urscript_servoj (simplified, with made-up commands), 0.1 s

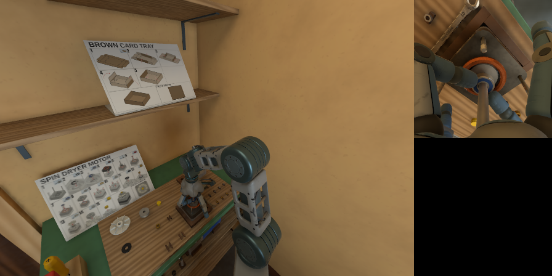R joints 39 -59 10 119 0 51 -90, 496 9 82, 0 0 -100, -35 94 0, 25, tips 0 -22 127, 98 0 156, 0 22 128, -98 0 156. Torso joints 583. Base. Camera 24 129 731, 80 -33 -50, -38 -93 0
servoj([0.6763, -1.0323, 0.1742, 2.0810, 0.0026, 0.8817, -1.5740])
rq_move(215)
set_thumb([0.000, -0.022, 0.127])
set_index([0.098, 0.000, 0.156])
set_middle([0.000, 0.022, 0.128])
set_ring([-0.098, 0.000, 0.156])
set_torso([0.583])
set_base([0.000, 0.000, 0.0000])

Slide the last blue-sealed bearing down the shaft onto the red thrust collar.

servoj([0.6709, -1.0257, 0.1329, 2.0554, 0.0030, 0.9484, -1.5741])
rq_move(202)
set_thumb([0.000, -0.026, 0.127])
set_index([0.113, 0.000, 0.147])
set_middle([0.000, 0.026, 0.127])
set_ring([-0.113, 0.000, 0.147])
set_base([0.000, 0.000, 0.0004])
